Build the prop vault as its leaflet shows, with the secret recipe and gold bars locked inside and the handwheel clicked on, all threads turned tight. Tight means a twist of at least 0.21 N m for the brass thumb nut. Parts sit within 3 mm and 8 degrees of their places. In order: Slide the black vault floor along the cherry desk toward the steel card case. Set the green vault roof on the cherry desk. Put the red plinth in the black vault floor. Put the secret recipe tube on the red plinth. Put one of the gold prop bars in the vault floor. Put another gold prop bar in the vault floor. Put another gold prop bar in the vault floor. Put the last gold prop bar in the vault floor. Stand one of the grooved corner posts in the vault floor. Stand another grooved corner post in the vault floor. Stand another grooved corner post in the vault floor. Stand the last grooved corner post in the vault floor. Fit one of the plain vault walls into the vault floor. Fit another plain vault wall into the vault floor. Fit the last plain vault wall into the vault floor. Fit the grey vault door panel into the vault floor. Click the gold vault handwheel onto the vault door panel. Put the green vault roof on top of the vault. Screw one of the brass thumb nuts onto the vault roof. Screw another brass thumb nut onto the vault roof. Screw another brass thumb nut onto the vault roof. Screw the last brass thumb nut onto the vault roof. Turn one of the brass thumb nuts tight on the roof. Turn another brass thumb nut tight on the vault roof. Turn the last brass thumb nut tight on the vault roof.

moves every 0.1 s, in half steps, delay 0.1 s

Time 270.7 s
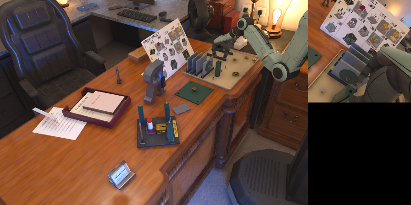C542 R588714590500600500424500565021t519528648i520584650m508552589r487549580e646687501

R497528501
R497536501
R498538499503500499500
R498532499
R501522498
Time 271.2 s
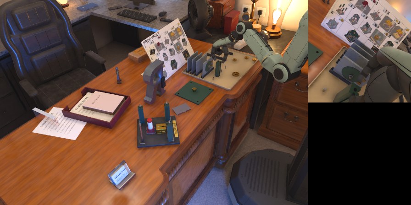C542 R587721590500600500424500565021t519528648i520584650m508552589r487549580e647687499

R500510500
R500504500
hold
Rt500501500
Rt500505500i500496500
hold
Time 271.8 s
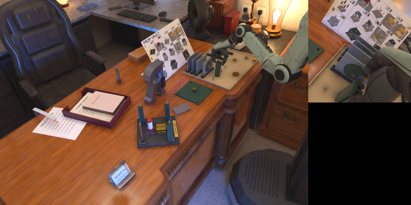C542 R587724590500600501424500565021t519528648i520584650m508552589r487549580e647688498

Rt500504500
Rt500504500i500496500
Ri500496500
Rt500504500
Rt500504500i500496500
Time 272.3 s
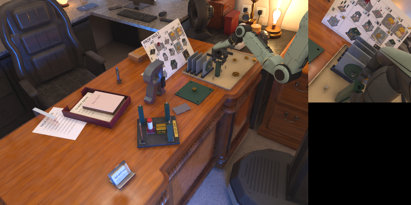C542 R587724590500600501424500565012t519534649i520579650m508552589r487549580e647688498

Rt500499500i500496500
Rt500503499i500496499r500500499
Rt501511497i502489497m500500497r500500497
Rt502520494i503483494m500500496r500500496
Rt502520494i503483494
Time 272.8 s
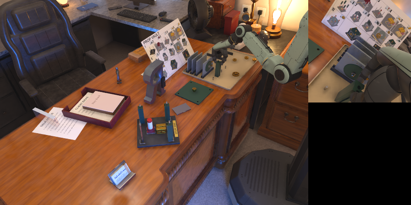C542 R587724590500600501424500565009t519536648i521576650m508552588r487549578e647688498

Rt502520494i503482494m500500496r500500497
Rm500500496r500500497
Rr500500497
Rm500500496r500501497
R500496500r500501497
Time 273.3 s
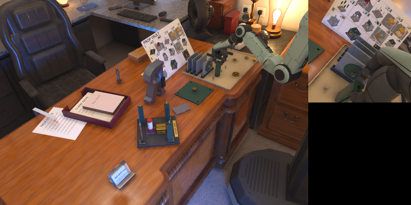C542 R587724590500600501424500565008t519537648i522575650m508552582r487549573e647688498

R500484500m500500496r500501497
R500472500
R500468500m500501497r500501497
R500468500
R499454497
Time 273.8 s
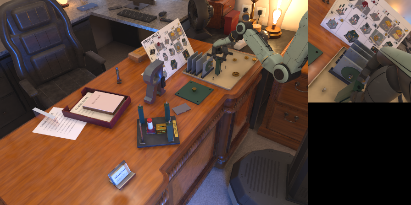C542 R587719590500600501424500565008t519537648i522575650m508553577r487550569e647687499

R496436491
R488416480500496500500
R481408467497494501500
R474414452497494501500
R467424439500492500500
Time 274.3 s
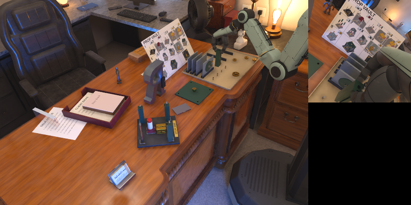C542 R584699584500600501423499563008t519537648i522575650m508553576r487551568e644686503

R460438426498490499500
R456452417497490501500
R452466413497488501500t503520494m500501500r500501500
R451476410497488501500
R450486407497488501500
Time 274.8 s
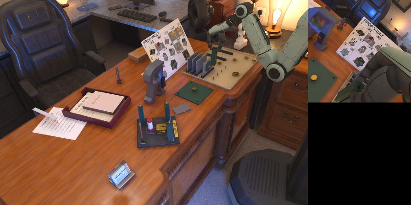C542 R572685563499600501417499556008t519537648i522575650m508554576r487551568e640686501

R450492407499488502500
R450496407499488502500
R450498407497488501500
R447500408497486501500
R445500412499486502500
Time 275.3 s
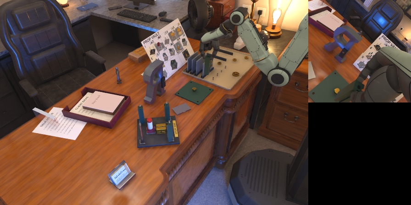C542 R558684538499600500411499547008t519537648i522576650m508554576r487552568e638687494

R443500412499488502500
R439498415496488503500
R436498416496488503500t504519494
R433500418499488502500
R431500422499486502500
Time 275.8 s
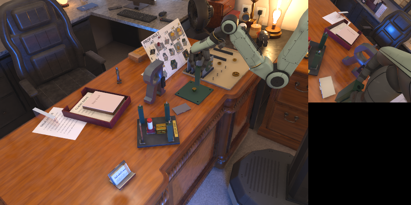C542 R541684515498600500407498536009t520537648i522575650m508554576r487552568e632686489

R430498424498486504500
R426498426498488504500
R424498430499488502500
R426498435497488501500
R431498442498490504500
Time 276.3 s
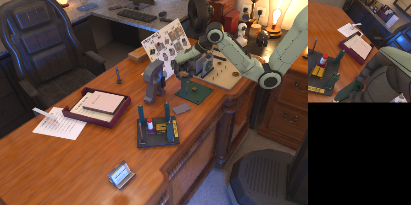C542 R521684494498600499403498524009t521537648i522575650m508554576r487552568e619683485

R446498457498492504500
R462498470499494502500
R469498481499496502500
R468500480499496502500
R454498468499494502500
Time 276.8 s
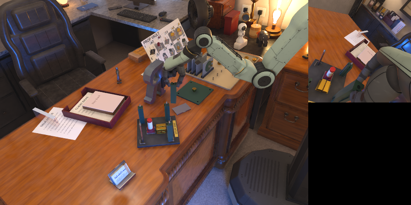C542 R508684484497600498402498518009t521537648i522575650m508554576r487552568e610679483

R440498456499492502500
R430498449499490502500
R427500445499490502500
R427500445498490504500
R430500449498490504500
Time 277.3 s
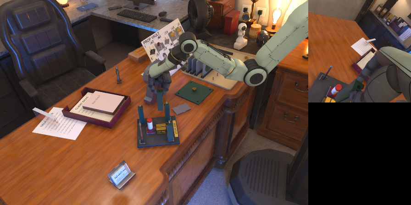C542 R492684473498600498401498511009t521537648i522575650m508554576r487552568e598672479

R434502451498490504500
R434502453498490504500
R440504456501492503500
R447506460501494503500
R460510469498494504500
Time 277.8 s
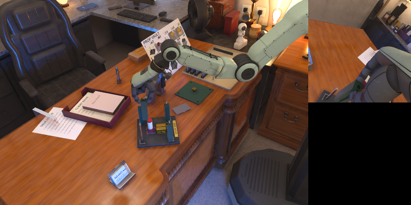C542 R472685459497600497400497501009t521537648i522575650m508554576r487552568e585661474

R474510481
R488506493
hold
hold
R502498501
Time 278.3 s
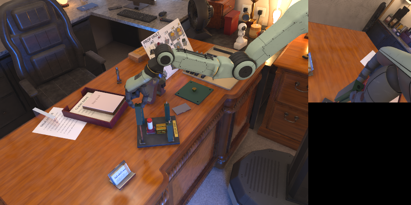C542 R467687455496600496400496499009t521537648i522575650m508554576r487552568e581657472

hold
R502502501500496500500
R501506503502492501500
R501508503502492501500
R500508500
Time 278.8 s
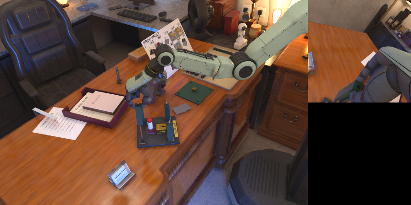C542 R467688455496600497400496496009t521537648i522575650m508554576r487552568e581657473

R500508500
R502510501
R502510501
R501510503
R501508503
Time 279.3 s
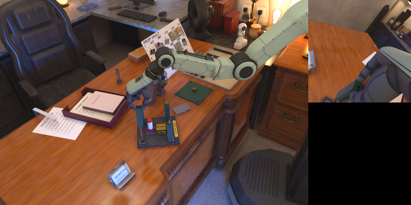C542 R467691455496600497400496495009t521537648i522575650m508554576r487552568e582658473

R502508501
R501506498
hold
R500500500
hold
hold
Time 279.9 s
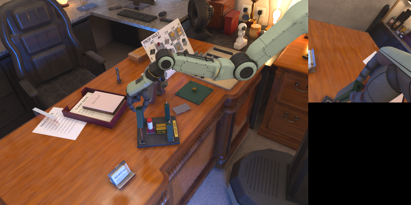C542 R467693455496600497400496495009t521537648i522575650m508554576r487552568e582659473

R496508495504498497500t501519494
R493516492507498492500
R493520492507500492500
R496522495505500496500
R499532497
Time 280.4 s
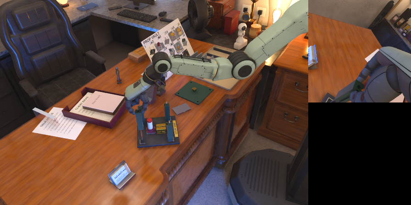C542 R466697454501600501400501494008t520537648i522576650m508554576r487552568e580656472

R500540500
R502546501
R502546501
R500546500
R500544500
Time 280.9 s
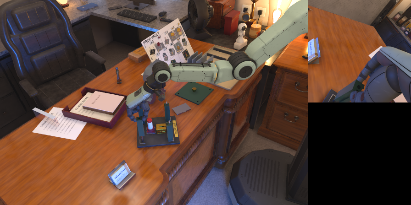C542 R466709454501600501400501494008t520537648i522576650m508554576r487552568e580656471

R501542498502500501500
R502540501503500499500
R502530501
R499518502
R500514500
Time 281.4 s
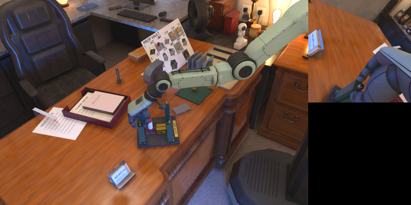C542 R466720454501600503400502494008t520537648i522575650m508554576r487552568e580656471

R502510501
R502506501
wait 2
Rt501510498i501491498
Rt500501500i500499500
Rt500499500i500501500
hold
Rt500499500i500501500
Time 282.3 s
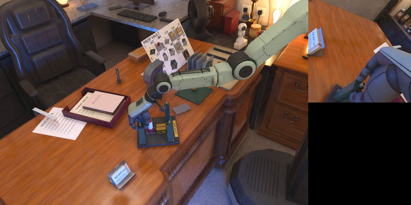C542 R466722454501600503400501494011t520535649i521578650m508554576r487552568e580656471

hold
Rt500496500i499504500
Rt500496499
Rt500496500m500500501r500499501
R499500497m500499506r500498506
R499492497m500500507r500497508
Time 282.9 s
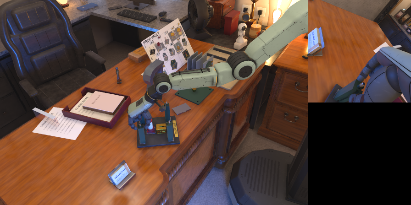C542 R466722454501600503400501494018t520531648i520582650m508554577r487551568e580656471

R500480500i500501500m500499505r500498508
R502472501m500500503r500499506
R502472501m500500503
R500480500i499500500r500500502
R500492500m500500503r500500501
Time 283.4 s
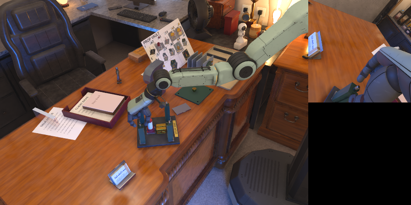C542 R466716454501600502400501494019t520530649i521583650m508553584r487548579e581657471

Rm500500503r500500501
hold
Rm500500502
R499498502m500500502
hold
R499498502m500500502
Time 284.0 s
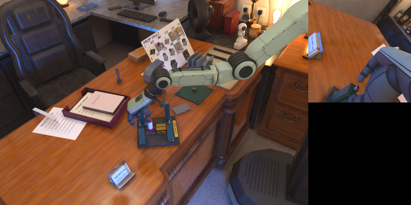C542 R466715454501600503400501494019t520530649i520583650m508553588r487548580e580656471

hold
R499498502
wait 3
Rt499495501i501506502m499500505
Rt499483502i500520502m498506526
Rt499468501i506531501m498532551
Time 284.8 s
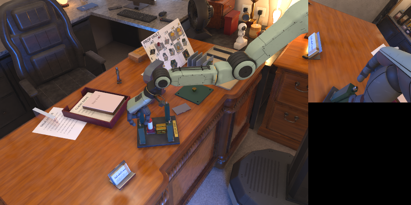C542 R466715454501600503400501494020t520529649i520584651m508553591r487548580e580656471

Rt500464498i506532497m501560551
Rt501473497i508521497m502560532
R500500500i506512497m501540510
Rm501521501
hold
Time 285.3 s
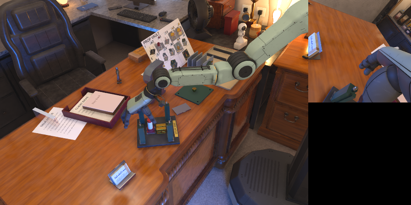C542 R466715454501600503400502494115t520487648i530625649m508618650r487548580e580656471

R502498501
R503484504
R509468509500502500500
R522456526500504500500
R537452545501508498500
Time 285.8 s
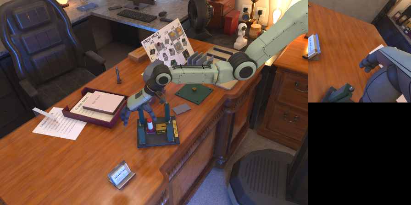C542 R467710456501600502400501495115t520487647i531626649m508626650r487548580e581657472

R549458565500510500500
R560468578498512499500
R566480583499512497500
R566486583499512497500
R566492583501512498500
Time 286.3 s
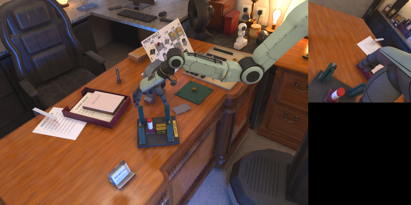C542 R481701473500600502400500504115t520487647i531626649m508626650r487548580e593668479

R568496584501512498500
R567500586499512497500
R567502586499514497500t500502501i500498501m500498500
R566502588501514498500t500501501i500499501m500499500
R565502590501512498500t500502501i500498501m500498500
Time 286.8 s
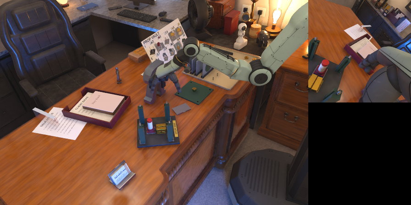C542 R501700498500600501401500517115t520487648i531625649m508625650r487548580e608678486

R563500591501512498500
R560500591501514498500t500503501
R556502594501514498500t500501500i500499500
R551502591501512498500t500505501i500497501m500498500r500500499
R545502586501512498500t500501500i500499500m500499500r500500501
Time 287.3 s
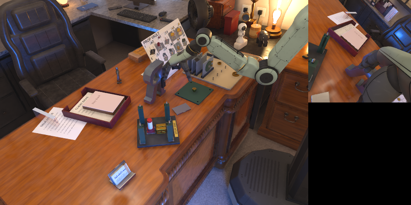C542 R518700522500600501404500529113t520491649i531623650m508624650r487548580e619682493

R540500578501512498500t500503500i500496500m500496500r500500501
R533500570501510498500t499504500i500496500m500495500r500500501
R528500565501508498500i500499499m500495500
R524500561500508500500t500504500i501499498m500495500r500500499
R521500557500508500500t500504500i501498498m500495500
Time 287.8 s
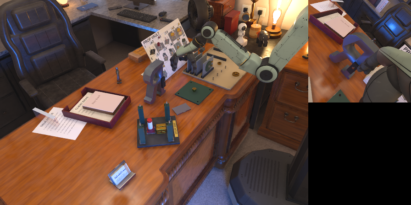C542 R528700542501600501407501537100t519497649i530613653m508618650r487548580e623683498

R521500554500508500500t500504500m500495500
R517500552501506498500t500504500i500497499m500495500
R515500551503506499500t500504500i500498499m500495500
R515500549502506501500t500504500i500498500m500495500
R515500544500506500500t500503500i500497500m500495500
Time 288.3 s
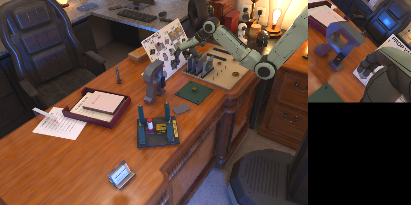C542 R533700556501600501410501543088t520502649i531609650m508611650r487548579e624682503

R513500543500506500500t500503500i500496500m500495500
R511500538500506500500t500503500m500496500
R508498532t500503500i500496500m500496500
R507500533500504500500t500503500i500496500m500496500
R510500537502504501500t500504500i500496500m500495500
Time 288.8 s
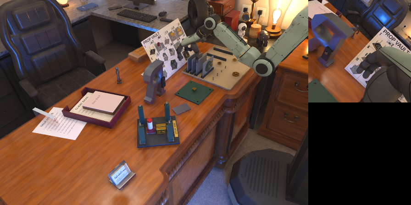C542 R536700568501600500412501547077t520507649i531604650m508603650r487548579e624681507

R509500541502506501500i500496500m500496500
R511500542500506500500t500504500i500496500m500495500
R511500542500504500500t500504500i500495500m500496500
R511502542500506500500t500505500i500495500m500495500
R511500542500506500500i500495500m500496500
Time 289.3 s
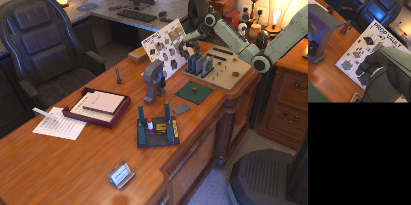C542 R539700579500600500414501552065t520513649i531597650m508596650r487548579e623679512

R511500542502506501500t500504500i500495500m500496500
R511502542502506501500t500504500i500495500m500496500
R511502542t500505500i500495500m500495500
R509502541500504500500t500504500i500496500m500496500
R511504542500506500500t500504500i500495500m500496500
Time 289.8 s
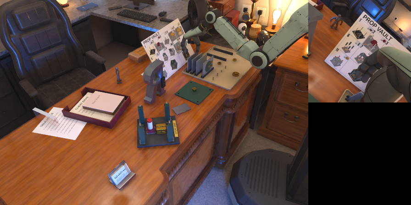C542 R542701591500600500417500556051t520519649i531590650m508589650r487548579e622677518

R511504542500506500500t500505500i500496500m500496500
R510502544502506501500t500505500i500495500m500495500
R511504542502506501500t500505500i500496500m500496500
R509506541t500505500i500495500m500496500
R511506542500504500500t500505500i500496500m500496500
